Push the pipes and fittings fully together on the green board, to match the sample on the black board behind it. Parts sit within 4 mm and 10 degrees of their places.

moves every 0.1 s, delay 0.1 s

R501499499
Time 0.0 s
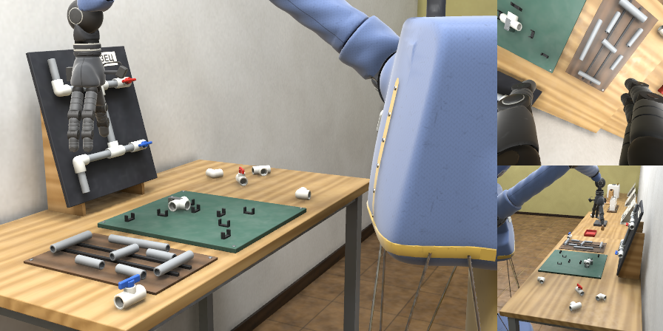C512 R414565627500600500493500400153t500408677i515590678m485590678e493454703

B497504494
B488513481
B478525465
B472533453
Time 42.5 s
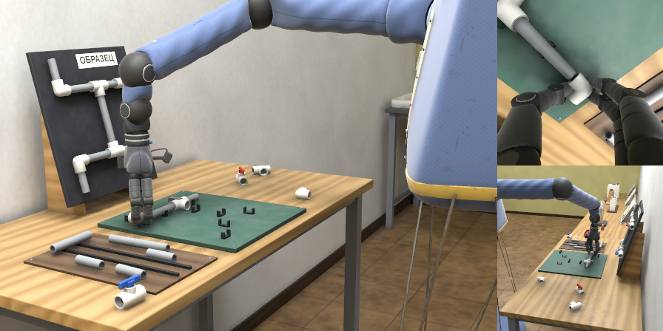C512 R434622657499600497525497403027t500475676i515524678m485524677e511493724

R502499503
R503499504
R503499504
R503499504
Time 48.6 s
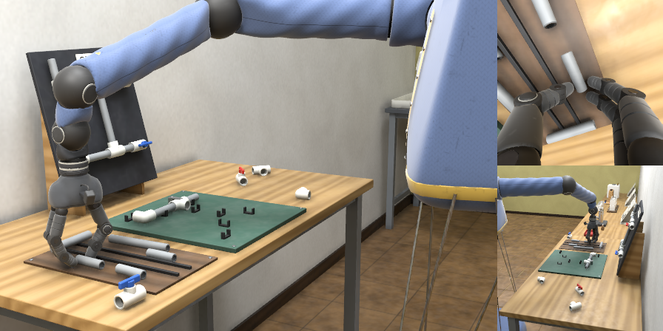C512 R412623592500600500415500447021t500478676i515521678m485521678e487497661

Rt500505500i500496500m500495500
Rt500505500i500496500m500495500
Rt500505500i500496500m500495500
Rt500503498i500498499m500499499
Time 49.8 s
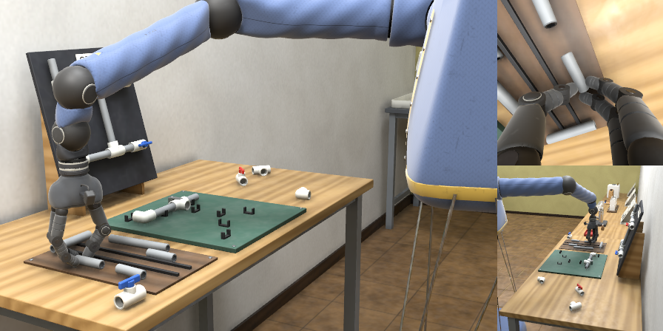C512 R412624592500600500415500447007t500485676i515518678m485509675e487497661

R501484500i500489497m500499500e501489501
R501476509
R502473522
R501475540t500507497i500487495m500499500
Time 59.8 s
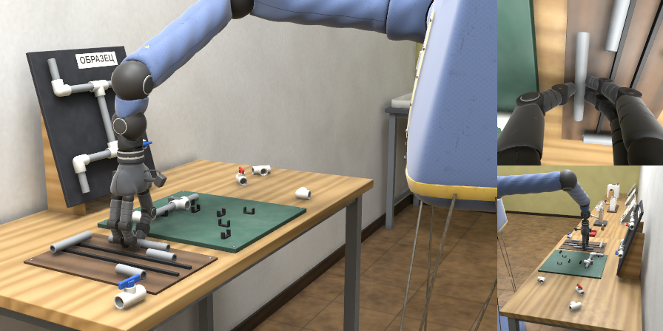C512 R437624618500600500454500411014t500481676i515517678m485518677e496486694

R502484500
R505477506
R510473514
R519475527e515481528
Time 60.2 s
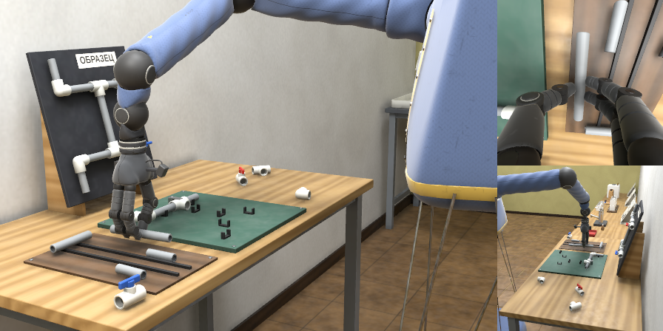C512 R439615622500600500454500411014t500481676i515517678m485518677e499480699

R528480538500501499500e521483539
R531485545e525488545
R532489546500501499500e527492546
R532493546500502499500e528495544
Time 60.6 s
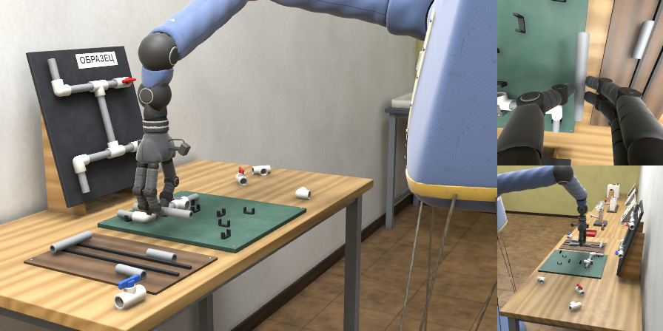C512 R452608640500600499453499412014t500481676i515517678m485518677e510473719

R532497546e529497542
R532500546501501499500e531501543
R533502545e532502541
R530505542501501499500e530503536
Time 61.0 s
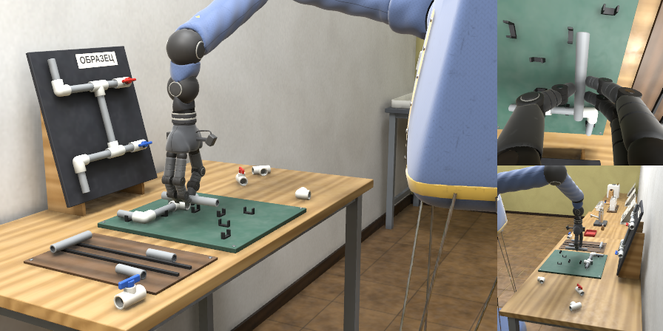C512 R467609661500600500451500413014t500481676i515517678m485518677e525472737

R526506536e527506531
R521508528500501500500e523507525
R516510522e517507518
R510509513
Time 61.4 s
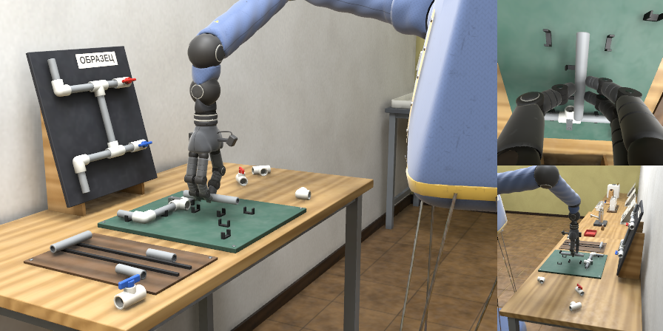C512 R477613674500600499450499413014t500481676i515517678m485518677e536474748

R505508506501500499500
R503505502
R501502499
R501500499
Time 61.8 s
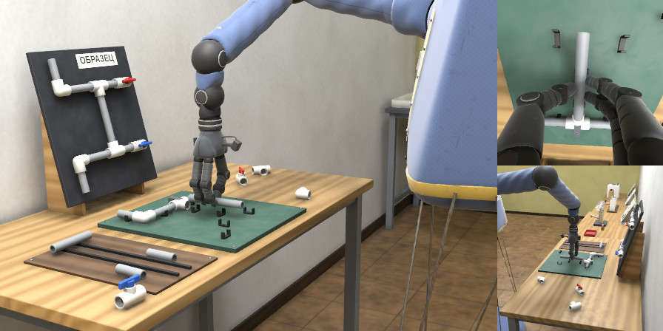C512 R478616676501600500450500413014t500481676i515517678m485518677e536476749

hold
hold
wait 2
R500499499
R499501499500501501500
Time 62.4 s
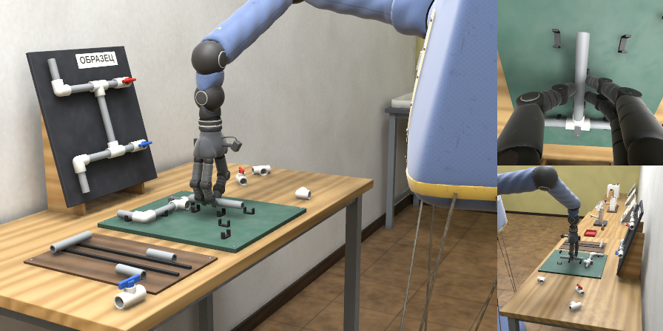C512 R478616676501600500450501413014t500481676i515517678m485518677e536476749

R498503499
R498504500499501501500
R499504500
R500504500
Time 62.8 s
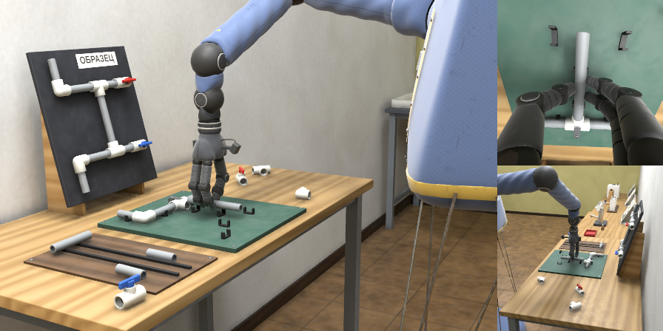C512 R477618677499600499449499414014t500481676i515517678m485518677e536478750

R499503499
R500503499
R501503499
R500503499
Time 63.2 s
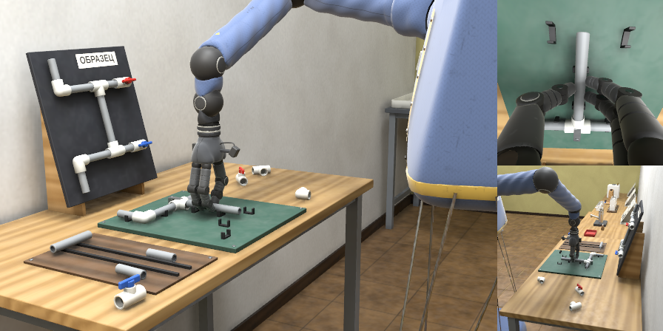C512 R476620677499600499449499414014t500481676i515517678m485518677e536479750

R499501500
R498500500
R497499501
R496498501
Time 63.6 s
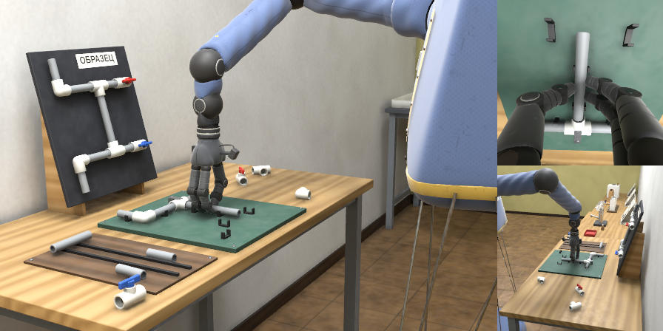C512 R476621677499600499449499414014t500481676i515517678m485518677e536480750

R495498502
R495498502
R497499501
R498499500
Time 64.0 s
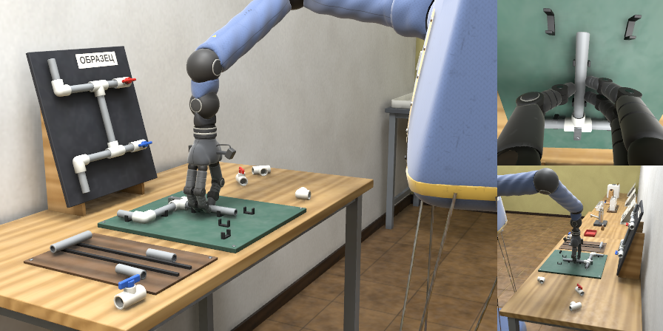C512 R473621679499600499449499414014t500481676i515517678m485518677e536480750

R499498500
hold
R500498499
hold
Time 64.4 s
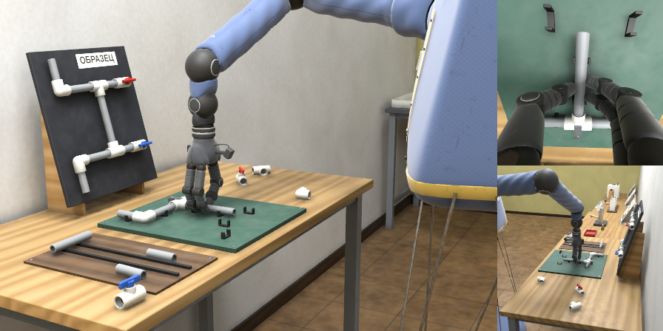C512 R473621679499600499449499414014t500481676i515517678m485518677e535480750

R500499499
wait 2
Rt500513495i500490496
Rt500506498i500495499m500495499
Rt500499500i500501500m500501500
Rt500498500i500502500m500502500
Rt500497500i500503500m500503500
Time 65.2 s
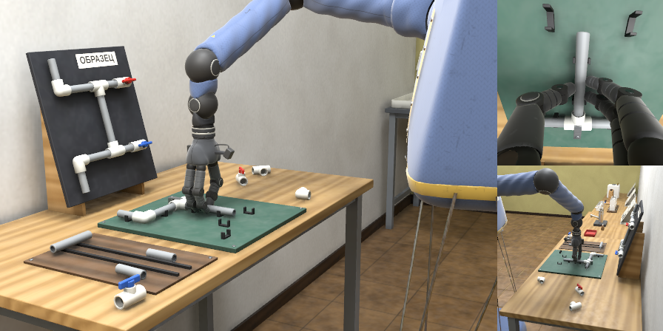C512 R473621679499600499449499414017t500480676i515519678m485519678e535480750

Rt500497500i500504500m500504500
Rt500497500
Rt500497500i500504500m500503500
Rm500502500
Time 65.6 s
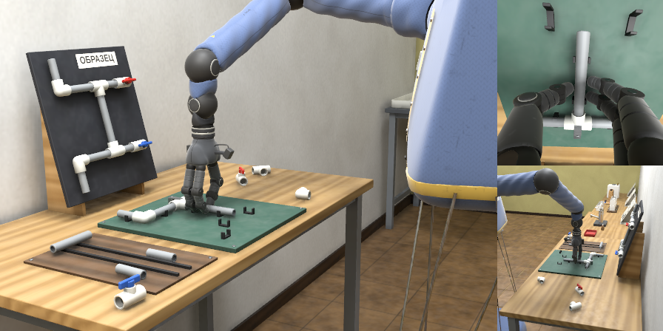C512 R473621679499600499449499414024t500476676i515522678m485523678e535480750

Rt500498500m500502500
hold
hold
hold
R501490499e501494499
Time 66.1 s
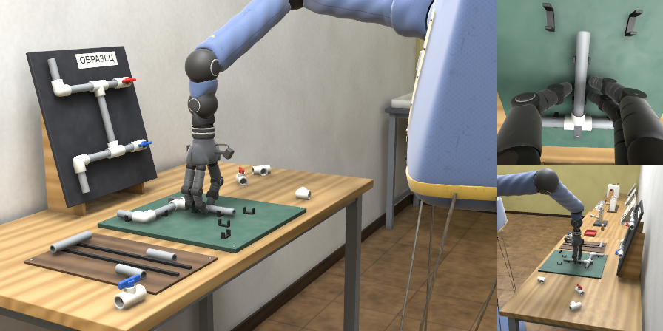C512 R473621679499600499449499414029t500474676i515525678m485525678e535480750

R501482501
R505479511500498500500
R509480524500495500500t500495500i500505500m500505500
R513483539500486499500t500487500i500513500m500513500e530489521
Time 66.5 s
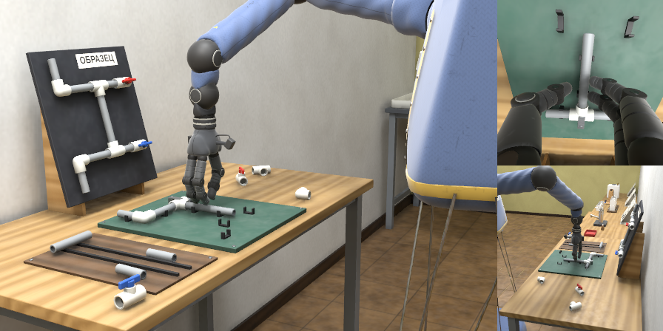C512 R475613685499600499452499412030t500473676i515525678m485526678e542475754

R515487549501476499500t500484500i500516500m500516500e536491525
R516490551501470500500e541506530
R515492548500467500500e540509528
R515495546500465500500e534503520
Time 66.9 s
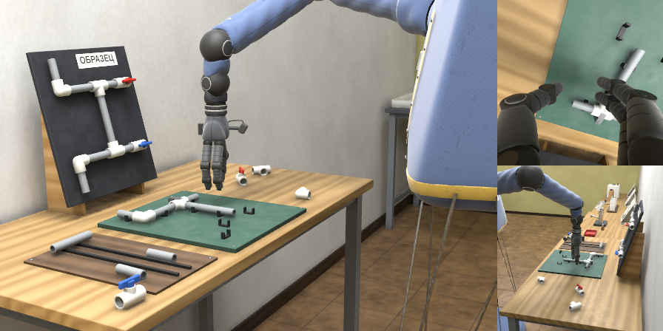C512 R482609707500600499493499400061t500458676i515541678m485541678e560474765

R513495543501464500500e531497516
R513495541501464500500e528497513
R513496540501464500500e527498512
R513497540501464500500e525500511
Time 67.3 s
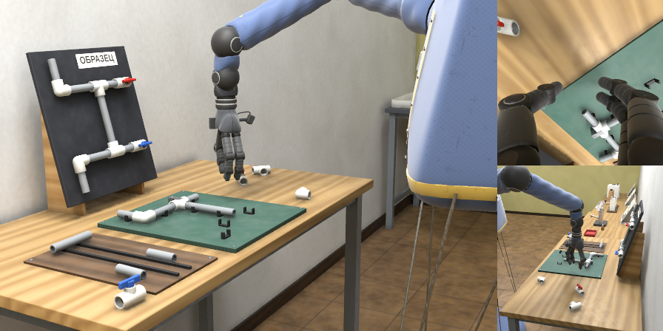C512 R488608726500600499547499412062t500457676i515541678m485541678e574472772

R513497540501464500500e524500510
R513498539501463500500e524498509
R513498538501463500500e521499507
R513498539501463500500e521500507
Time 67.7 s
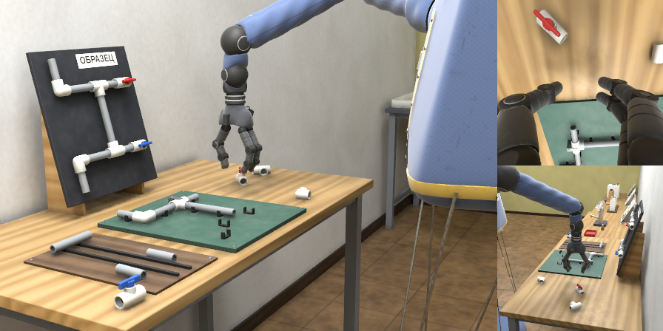C512 R494607744500600499587500450062t500457676i515541678m485541678e585471776

R513498539501463500500e521501507
R513499539501463500500e520500506
R512499540500463500500e519503506
R513500540500464500500e520513508
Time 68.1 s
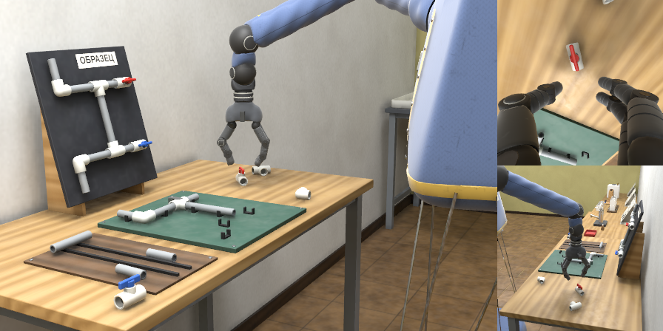C512 R499607762500600499600500505062t500457676i515541678m485542678e596472778

R514501540501466500500e522516509
R514502542501467500500e522520509
R513501543501468500500e521526509
R513503543501470500500e522531509
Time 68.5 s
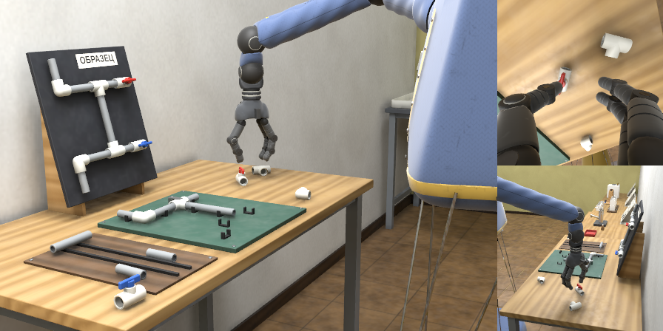C512 R506609781500600499584500554062t500457676i515541678m485542678e606480782

R513504541501474500500e518529507
R512505536501480500500e511519504
R510506529501485500500
R506505520501491500500
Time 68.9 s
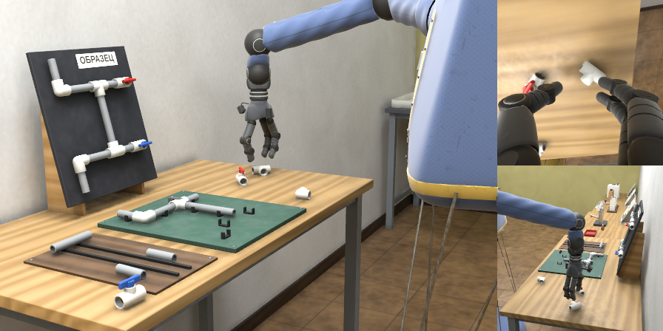C512 R511612798500600500563500578062t500457676i515541678m485542678e613489784

R504505512
R503504505
R502502501500500501500
hold
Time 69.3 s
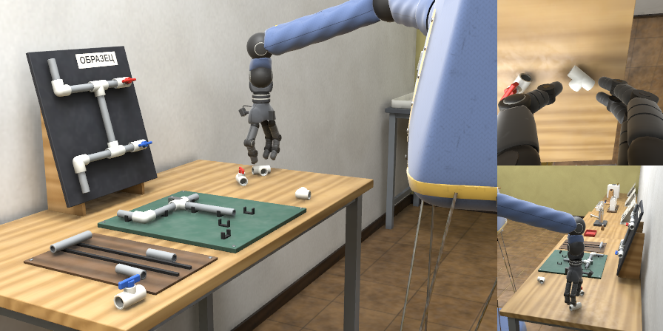C512 R513614801500600500560500580062t500457676i515541678m485542678e614490784

hold
hold
hold
hold
R501504499
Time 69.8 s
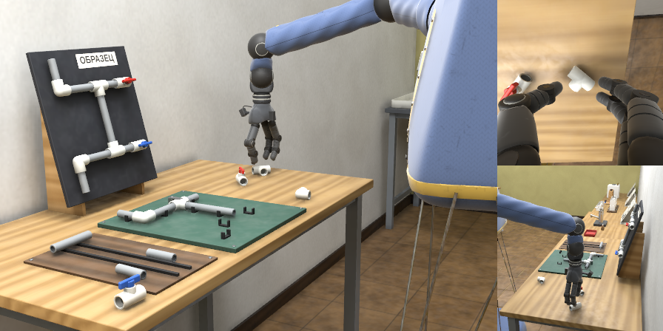C512 R512614801500600500560500580062t500457676i515541678m485542678e614490784

R501510498501501500500e494508500
R500513498e492512500
R500514499500501500500e493511500
R501513499e494507500
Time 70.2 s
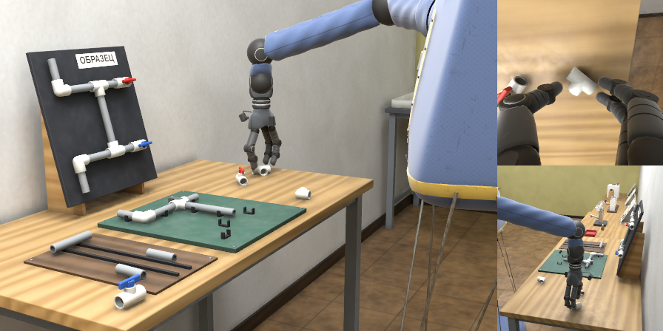C512 R512620801500600500561500579062t500457676i515541678m485542678e612493785

R501510498e495506500
R501505498
R501503498t500504500i500496500m500496500
Rt500511500i500488500m500488500
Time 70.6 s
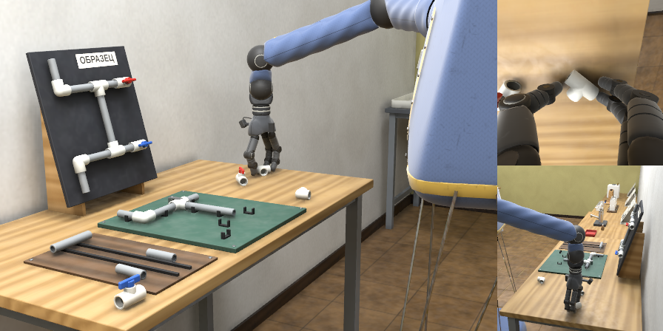C512 R512624801500600500561500579061t500458676i515541678m485541678e611495785

Rt500511500i500488500
Rt500511500i500488500m500488500
Rt500501500i500499500m500499500
Rt500505499i500496499m500496499
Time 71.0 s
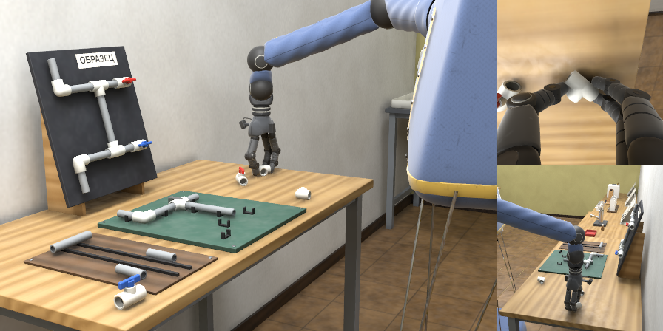C512 R512624801500600500561500579039t500468677i515529678m485530678e611495785

R501498499t500511496i500492497m500492497
Rt500513496i500490497m500491497
Rt500513496i500490497m500489497
Rt500512497m500488497
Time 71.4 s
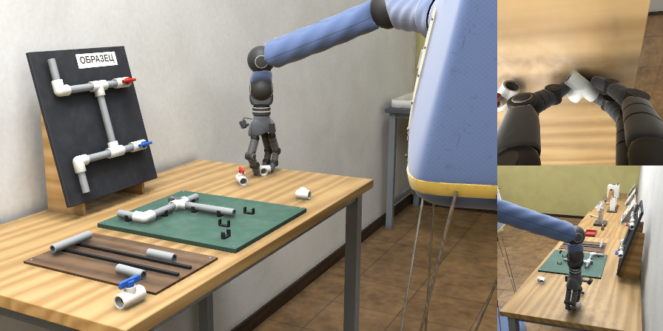C512 R512624801500600500561500579036t500470675i515528677m485530678e611495785

Ri500491498
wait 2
R501490499
R500482497
R500476489500501500500
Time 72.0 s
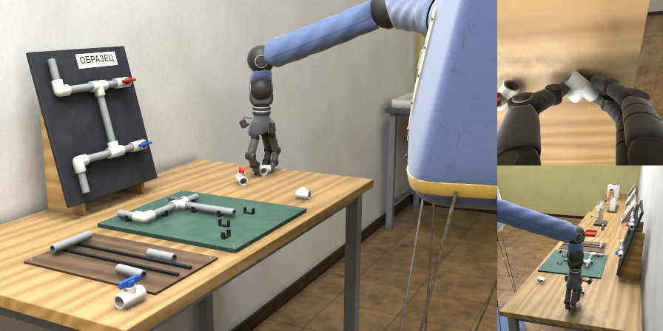C512 R512622801500600500561500579036t500470676i515528678m485530678e613494785

R500474479500503499500
R498475463500510499500
R497479450500517500500t500514496i500490497m500486496e497495499
R497484445500522500500e495496499
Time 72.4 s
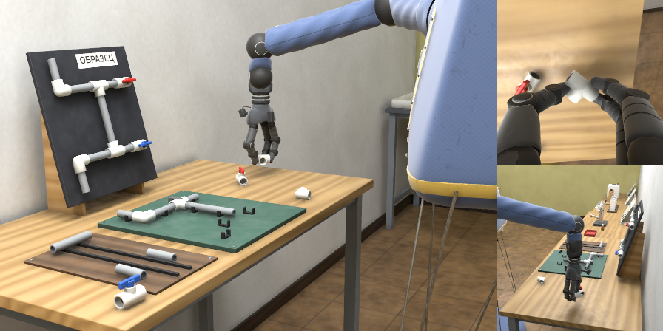C512 R511612789500600500570500572036t500471676i515528678m485530678e614492785

R497487444500524500500t500513496m500487496e489497498
R497490445500526499500e486497498
R496492446499528499500e482496497
R496494446499529500500
